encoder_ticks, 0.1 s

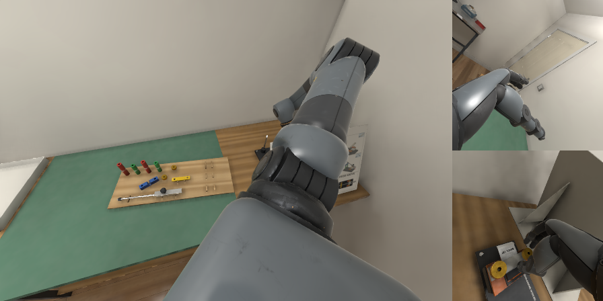R joints 21 113 -92 73 -60 69 -41, 100 -702 912, -1 1 -100, -100 9 1, 41, tips 17 18 124, 26 75 124, 6 75 125, -13 41 66. L joints -46 80 68 137 -122 34 -40, 486 277 1347, 75 -67 -2, -66 -74 11, 96, tips 17 13 122, 29 -106 123, 6 -107 125, -18 -107 121. Torso joints 724. Base. Head -57 48. Camera 94 -66 1477, 37 -56 -74, -83 -55 0
2282,3338,1001,2877,1365,2836,1586,41,17,18,124,26,75,124,6,75,125,-13,41,66,1528,2958,2822,3601,662,2431,1592,96,17,13,122,29,-106,123,6,-107,125,-18,-107,121,724,0,0,2048,1404,2590

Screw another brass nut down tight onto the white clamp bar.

2282,3346,1001,2889,1374,2838,1607,41,17,18,124,26,76,124,6,76,125,-13,41,66,1528,2957,2822,3601,662,2430,1592,96,17,13,122,29,-106,123,6,-107,125,-18,-107,121,724,0,0,2048,1405,2590
